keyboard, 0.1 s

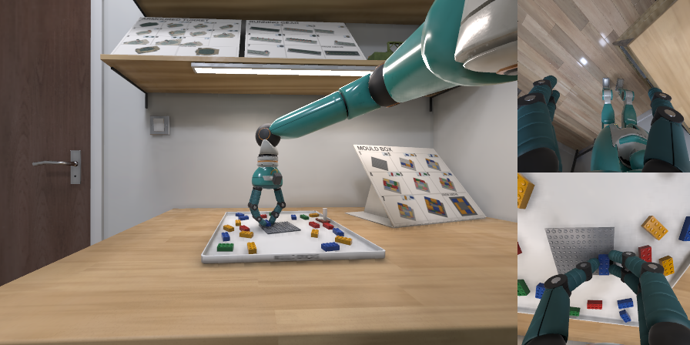R 24 131 487, -1 100 -1, -94 -1 -33, 12, tips 0 -15 146, 12 15 147, -12 14 147. L -377 -59 59, 0 100 0, 70 0 72, 126, tips 0 75 145, 12 -74 147, -12 -74 147. Base. Head -46 0. Camera 160, 0 0 100, 100 0 0

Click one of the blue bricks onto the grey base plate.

R> f2 x12
